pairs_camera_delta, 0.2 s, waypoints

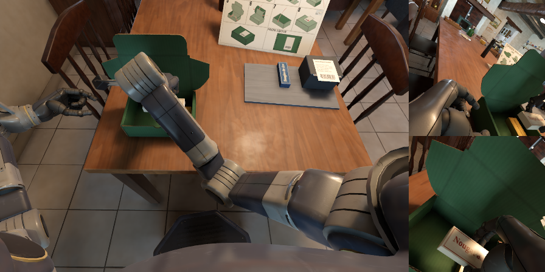R -126 -101 580, 1 50 87, 2 -87 50, 37, tips 16 20 124, 24 72 125, 7 72 125, -10 42 56, -22 42 51. L -356 -96 586, 95 15 27, 0 87 -49, 24, tips 15 -20 124, 15 -73 125, 7 -44 74, -10 -40 66, -22 -39 60. Base. Head -9 60. Camera 1337, 0 -49 -87

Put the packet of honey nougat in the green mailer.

R: position x=-39 y=+0 z=+13 rotation rx=-0.1 ry=-0.6 rz=-0.2 grip=-15 thumb thumb_x=+1 thumb_y=+15 thumb_z=-3 index index_x=-1 index_y=-8 index_z=-2 middle middle_x=+0 middle_y=-8 middle_z=-2 ring ring_x=-1 ring_y=+0 ring_z=+1 little little_x=+1 little_y=+0 little_z=+0 | L: position x=+0 y=+0 z=+0 thumb thumb_x=+0 thumb_y=+0 thumb_z=+0 index index_x=+0 index_y=+0 index_z=+0 middle middle_x=+0 middle_y=+0 middle_z=+0 ring ring_x=+0 ring_y=+0 ring_z=+0 little little_x=+0 little_y=+0 little_z=+0 | base forward=+0 left=+0 turn_left=+0.0
